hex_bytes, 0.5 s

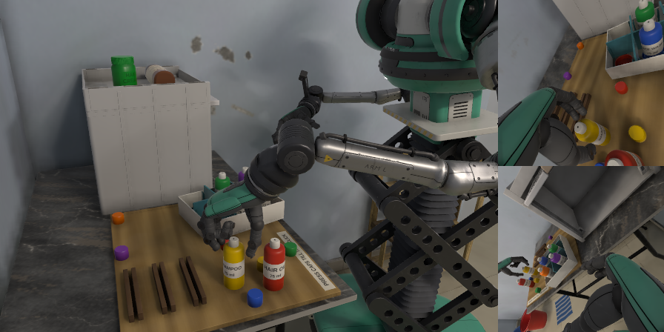R 140 312 1055, 12 20 -97, -93 37 -4, 96, tips 15 -12 123, 21 106 124, 4 106 125, -13 107 122, -28 104 102. L -22 357 544, 1 100 0, 90 -1 -44, 45, tips 15 -17 124, 24 -77 125, 6 -77 125, -10 -41 66, -21 -39 59. Base. Camera 1146, 0 37 93, 100 -1 0

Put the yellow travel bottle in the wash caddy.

8008008008008008000008008008008008008008008008008008008008008008008007FA841800800800C187FF75D8008008928008008A3800800800800800800800800800800
